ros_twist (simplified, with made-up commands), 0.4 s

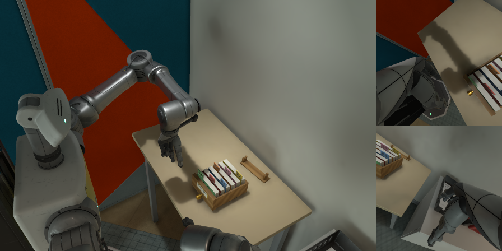R 442 -360 194, 0 0 -100, 100 0 0, 104, tips 9 -10 133, 25 112 135, 7 113 135, -11 113 131. L 447 68 187, 7 -48 -88, 12 -87 48, 38, tips 12 -13 134, 16 -88 136, 7 -47 80, -11 -43 71. Base. Camera 176 -664 995, 31 71 -63, 92 -39 1

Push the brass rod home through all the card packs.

right_twist: {linear: {x: 0.000, y: 0.000, z: 0.000}, angular: {x: 0.00, y: 0.00, z: 0.00}}
right_gripper: {position: 0.104}
right_thumb: {thumb_x: 0.000, thumb_y: 0.000, thumb_z: 0.000}
right_index: {index_x: 0.000, index_y: 0.000, index_z: 0.000}
right_middle: {middle_x: 0.000, middle_y: 0.000, middle_z: 0.000}
right_ring: {ring_x: 0.000, ring_y: 0.000, ring_z: 0.000}
left_twist: {linear: {x: 0.022, y: -0.103, z: -0.121}, angular: {x: 0.00, y: 0.00, z: 0.00}}
left_gripper: {position: 0.020}
left_thumb: {thumb_x: 0.004, thumb_y: -0.027, thumb_z: 0.000}
left_index: {index_x: 0.000, index_y: 0.027, index_z: 0.000}
left_middle: {middle_x: 0.000, middle_y: 0.000, middle_z: 0.000}
left_ring: {ring_x: 0.000, ring_y: 0.000, ring_z: 0.000}
cmd_vel: {linear: {x: 0.000, y: 0.000}, angular: {z: 0.000}}
